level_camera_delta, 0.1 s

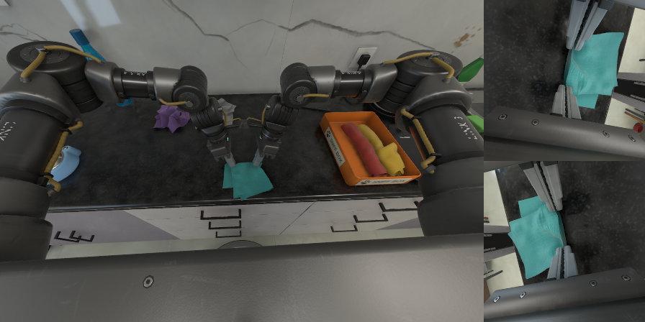R 53 493 328, -28 94 -20, -7 18 98, 3. L -37 494 324, 30 94 -17, 2 -19 -98, 2. Base. Head -3 56. Camera 520, 0 83 56, 100 0 0

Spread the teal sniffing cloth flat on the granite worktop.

R499503516504500500503 L498502516504500501498 B500500500
